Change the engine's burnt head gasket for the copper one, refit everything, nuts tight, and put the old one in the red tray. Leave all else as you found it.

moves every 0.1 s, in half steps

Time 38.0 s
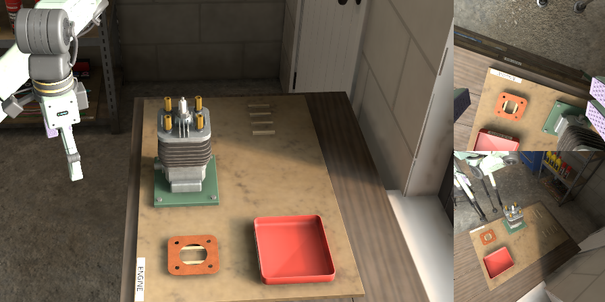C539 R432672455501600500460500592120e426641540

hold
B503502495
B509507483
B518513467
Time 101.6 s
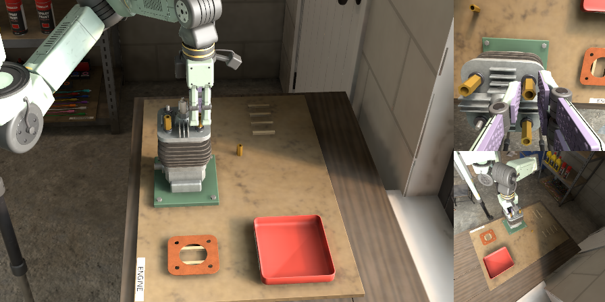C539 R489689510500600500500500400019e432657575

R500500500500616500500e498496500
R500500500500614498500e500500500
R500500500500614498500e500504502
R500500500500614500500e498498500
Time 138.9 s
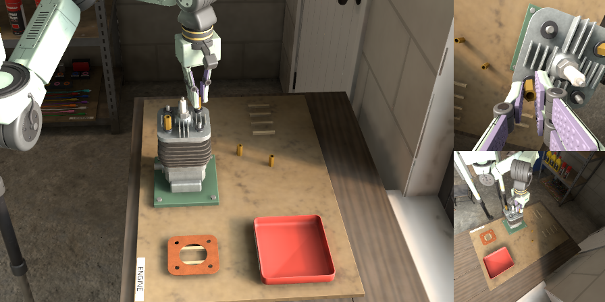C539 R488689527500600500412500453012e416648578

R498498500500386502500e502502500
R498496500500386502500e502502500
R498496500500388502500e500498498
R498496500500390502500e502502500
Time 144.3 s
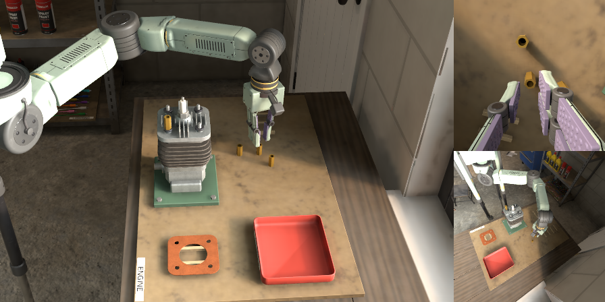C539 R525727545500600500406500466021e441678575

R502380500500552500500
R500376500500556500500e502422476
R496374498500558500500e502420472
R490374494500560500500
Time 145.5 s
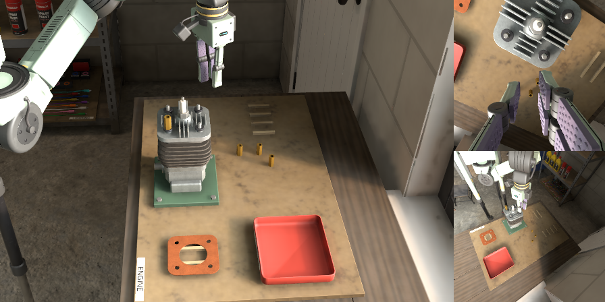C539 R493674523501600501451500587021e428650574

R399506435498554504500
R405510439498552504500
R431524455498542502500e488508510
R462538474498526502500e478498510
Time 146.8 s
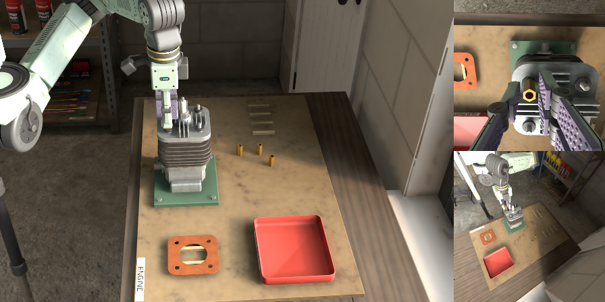C539 R472690509500600500492500600021e422657580

hold
hold
hold
hold
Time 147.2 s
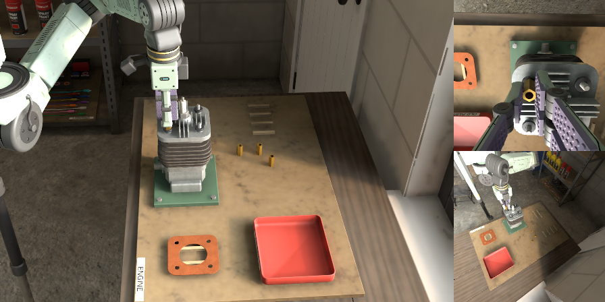C539 R472690509500600500492500600013e422657580

hold
R500500500500476500500
R500498500500432500500
R500498500500402500500
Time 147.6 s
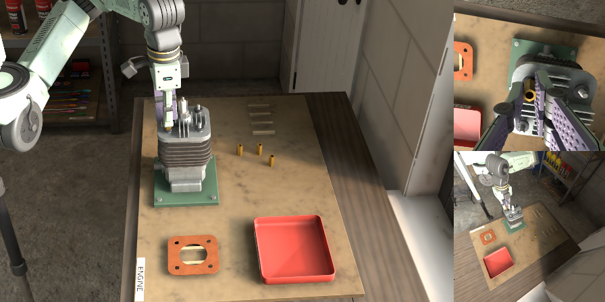C539 R472690509500600500478500598012e420653579

R500498500500392502500e472458490
R500498500500390502500e490482494
R500498500502390500500e504504500
R500498500502390500500e504504500
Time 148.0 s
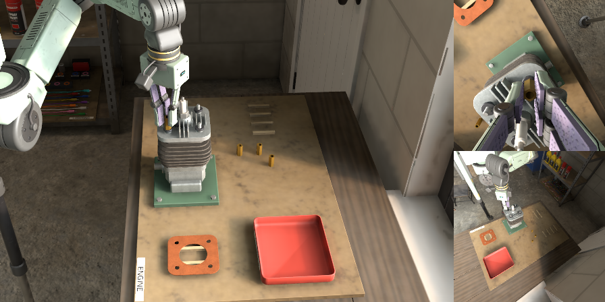C539 R472690509500600500409500541012e417649578

R500498500500394500500e496494498
R498498500500392500500e494494500
R498498500500392502500e498498500
R498498500500390502500e504506502
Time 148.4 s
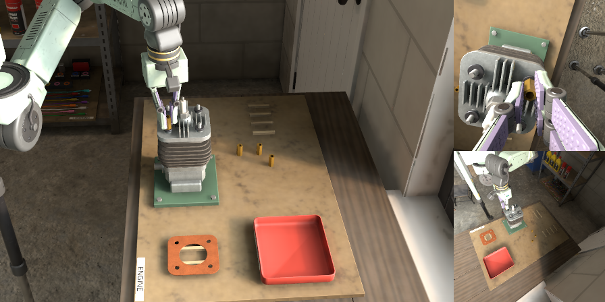C539 R472690509500600500407500462011e416648578

R498498500500390500500e502504502
R498498500500390500500e498496500
R498498500500390502500e496494498
R500498500500390502500e498498500
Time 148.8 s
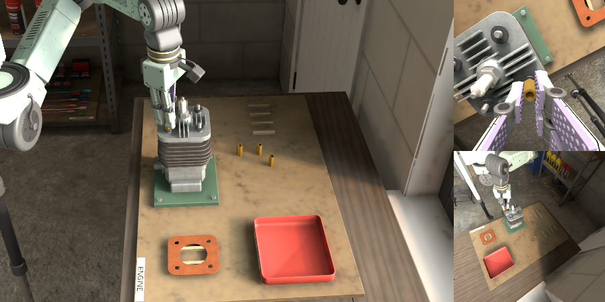C539 R472690509500600500466500406011e416648578

R500498500500390500500e504506502
R500498500500394500500e504504502
R500498500500392500500e498494498
R500498500500392500500e500498498
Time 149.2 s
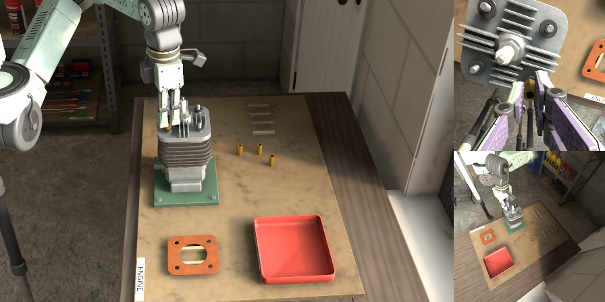C539 R472690509500600500545500411011e416648578

R500498500500388500500e502504500
R500498500500392500500e504504500
R500498500500392502500e500498500
R500498500500390502500e492486496
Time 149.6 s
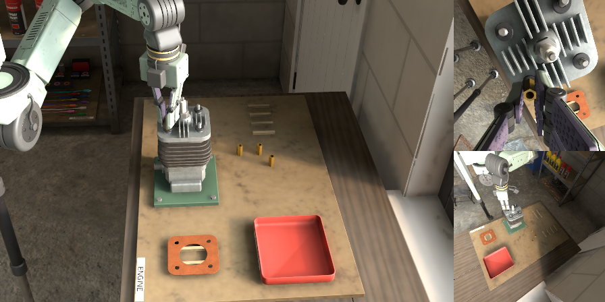C539 R472690509500600500593500464011e416648578

R500498500500392500500e484476492
R500498500500416500500e494490496
R500498500500458500500
hold
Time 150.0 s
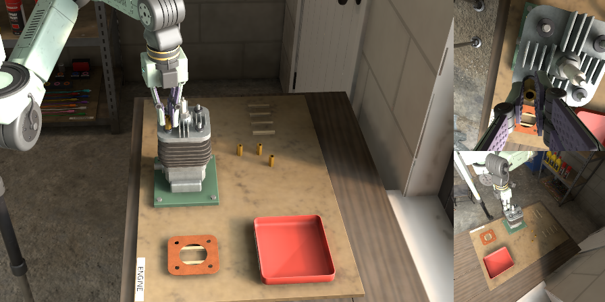C539 R472690509500600500595500532011e414646577

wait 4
R500496500
hold
hold
R500496500500504500510
R500496500500516500508
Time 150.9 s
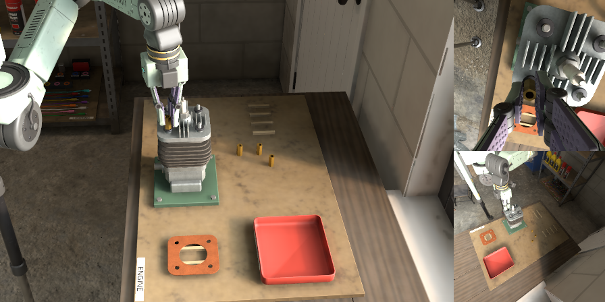C539 R472689509500600500596500529015e415646577

R500498500500554500500
R500500500500592500500e542558514
R500502500500608500500
R500502500500614500500e526536506
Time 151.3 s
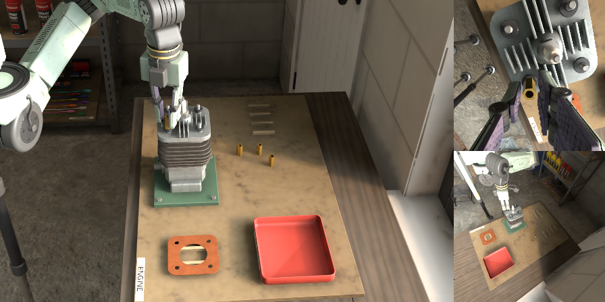C539 R472689509500600500596500473019e422656579

R500502500500616500500e504504500
R500500500500612500500e496492498
R500500500500614498500e500500500
R500500500500612498500e502502500
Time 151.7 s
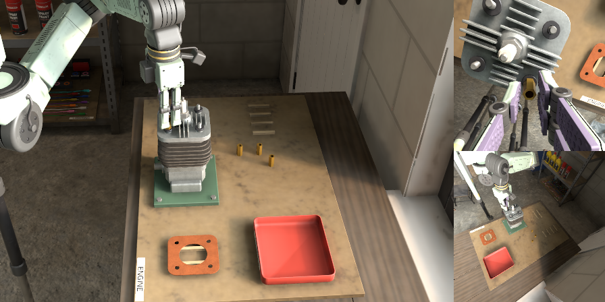C539 R472689509500600500542500409019e423657579

R500500500500616500500e502500500
R500500500500614500500e500500500
R500500500500612500500e500500500
R500500500500614500500e500500500
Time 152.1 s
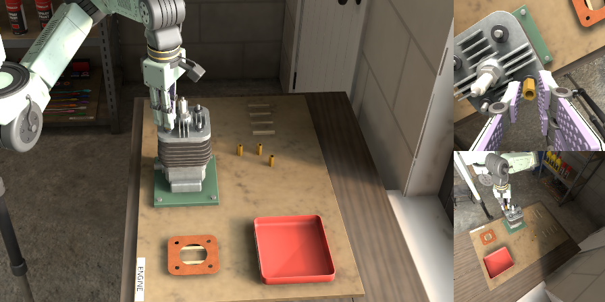C539 R472689509500600500448500415019e423657579

R500500500500612500500e498498500
R500500500500614500500e496498502
R500500500498616500500e500502502
R500500500498614500500e500504502
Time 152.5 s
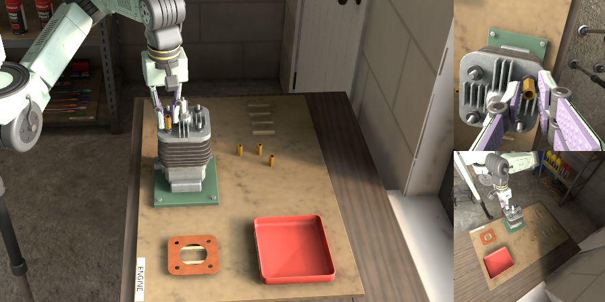C539 R472689509500600500403500475019e423657579

R500500500500612498500e498498500
R500498500500612498500e496496500
R500498500500614500500e504504500
R500500500500614500500e504506500
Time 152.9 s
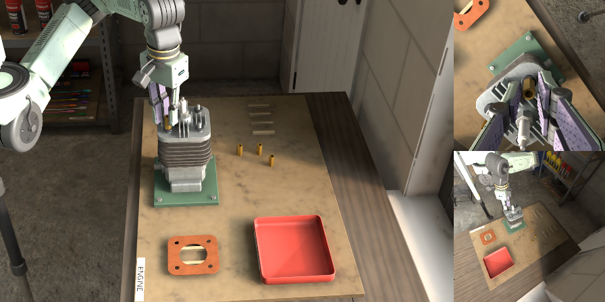C539 R472689509500600500424500565019e423657579

R500502500500614500500e500500500
R500500500500614500500e496494500
R500500500500614500500e494492500
R500500500500608500500e504508502
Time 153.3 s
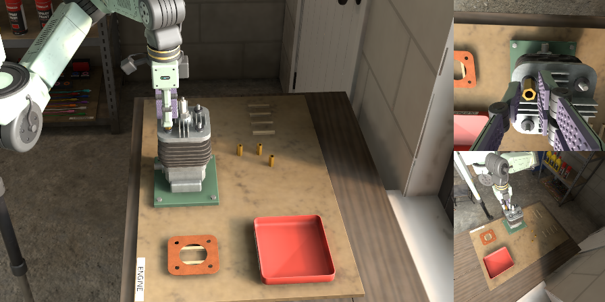C539 R472689509500600500490500600019e422657579

R500500500500566500500
hold
hold
R500500500500500500500
R500500500
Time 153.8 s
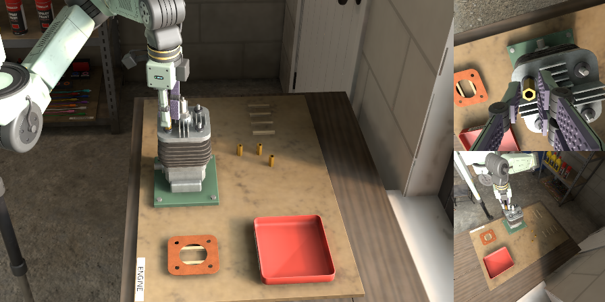C539 R472689509500600500520500598019e424659579

R500500500500500500481
R498500500500496500500
R498500500500484500500
R500500500500446500500
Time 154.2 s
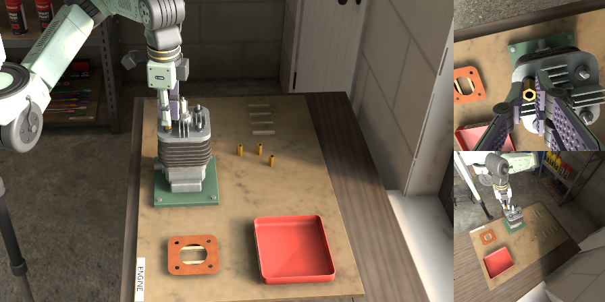C539 R472689509500600500509500600013e423658580

R500500500500408500500e458442492
R500500500500390500500e460444490
R500500500500384500500e478472494
R500500500500386502500e492488496
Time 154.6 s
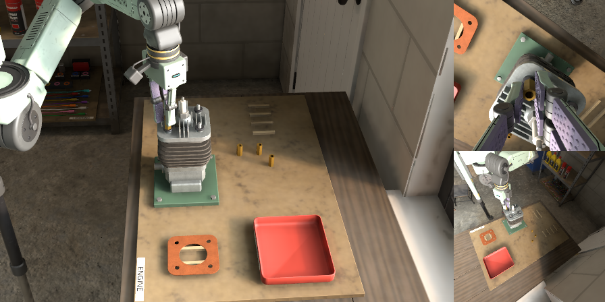C539 R472689509500600500432500573012e417649578

R500500500500388502500e496494498
R500500502500388500500e500502500
R500500502500388500500e502504500
R500500502500386502500e502502500
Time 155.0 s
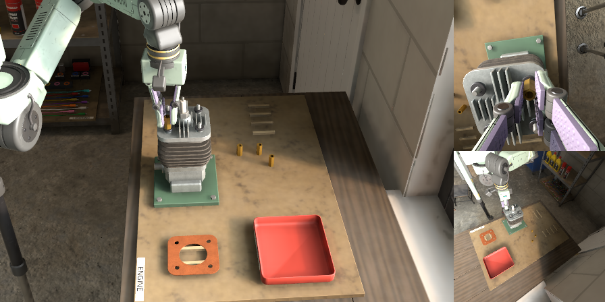C539 R472689509500600500400500498012e416648578

R500500502500388502500e500500500
R498500500500384502500e498498500
R498500500502384502500e502500500
R498500500500388502500e504504500
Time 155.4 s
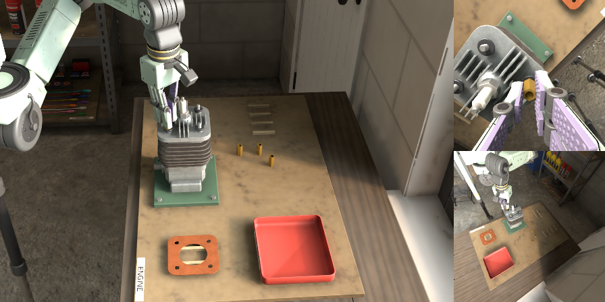C539 R472689509500600500430500429012e416648578

R498500502500386502500e504506502
R498500500500384502500e498496500
R498500500500384502500e496492498
R498500500500388502500e498498498
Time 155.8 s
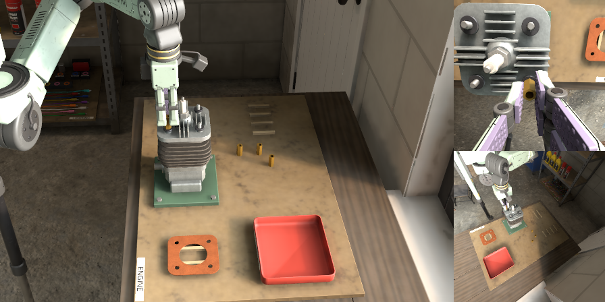C539 R472689509501600500520500402012e416648578

R498500500500386502500e500502500
R498500500500388502500e502502500
R498500500500386502500e504504502
R498500500500386502500e504506502
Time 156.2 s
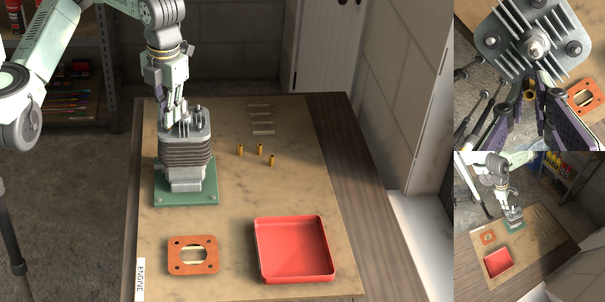C539 R472689509500600500587500451012e416648578

R498500500500386502500e496494498
R498500498500388502500e490486496
R500500498500394502500e488482494
R500500500500436502500
